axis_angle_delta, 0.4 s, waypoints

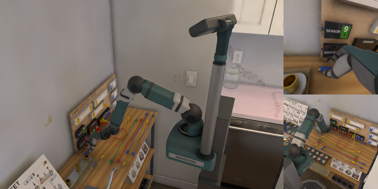R 672 153 892, 25 49 -84, 91 -40 4, 16, tips 15 25 125, 15 68 125, 6 44 74. Camera -151 1131 1940, 36 -81 -47, -91 -41 0

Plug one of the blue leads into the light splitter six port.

position: 0.9 1.1 -3.0; rotation: 0.00 0.03 1.00 0.9; gripper: 1.5; thumb: 0.0 0.0 0.0; index: 0.0 0.0 0.0; middle: 0.0 0.0 0.0
